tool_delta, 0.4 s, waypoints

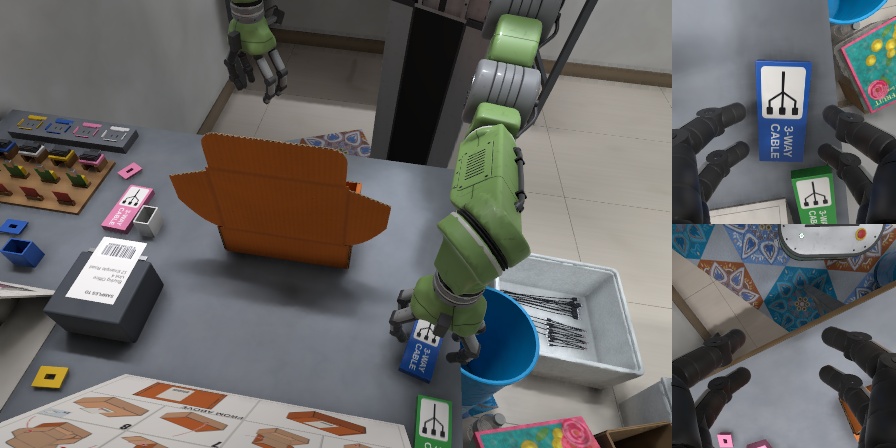R -150 508 769, 0 100 0, 81 0 -58, 61, tips 19 -38 146, 18 39 147, -18 39 146, -18 -38 146. L 164 587 247, 0 100 0, 92 0 -40, 61, tips 18 38 147, 18 -38 147, -18 -38 147, -18 39 146. Base. Camera 634, 3 79 62, 100 -3 0

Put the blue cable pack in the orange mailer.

R500500500500500500499t500500500i500500500m500500500r500499500 L500500531500500500501t500500500i500499500m500500500r500500500 B500500500
